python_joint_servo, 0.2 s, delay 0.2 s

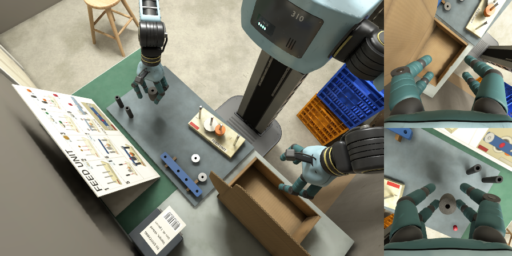R joints 52 61 -58 122 -116 79 -61, 469 -198 115, 31 15 -94, 45 -90 0, 43, tips 19 -30 131, 19 30 131, -19 22 132, -19 -24 132. L joints 95 85 -79 125 -77 89 -103, 395 290 247, 14 -20 -97, -81 -58 0, 58, tips 19 37 131, 19 -37 131, -19 -38 131, -19 38 131. Torso joints 740. Base. Camera 673 217 847, -28 -28 -92, -73 69 1
right.servo_j([0.901, 1.061, -1.011, 2.126, -2.031, 1.383, -1.070])
right.gripper.move(0.043)
right.move_thumb(0.019, -0.030, 0.131)
right.move_index(0.019, 0.030, 0.131)
right.move_middle(-0.019, 0.022, 0.132)
right.move_ring(-0.019, -0.024, 0.132)
left.servo_j([1.663, 1.484, -1.373, 2.180, -1.340, 1.561, -1.798])
left.gripper.move(0.058)
left.move_thumb(0.019, 0.037, 0.131)
left.move_index(0.019, -0.037, 0.131)
left.move_middle(-0.019, -0.038, 0.131)
left.move_ring(-0.019, 0.038, 0.131)
torso.move(0.740)
base.move(0.000, 0.000, 0.000)

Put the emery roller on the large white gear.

right.servo_j([1.033, 0.851, -1.028, 2.212, -1.886, 1.527, -1.297])
right.gripper.move(0.044)
right.move_middle(-0.019, 0.003, 0.125)
right.move_ring(-0.019, -0.005, 0.125)
left.gripper.move(0.059)
left.move_index(0.019, -0.038, 0.131)
left.move_middle(-0.019, -0.037, 0.131)
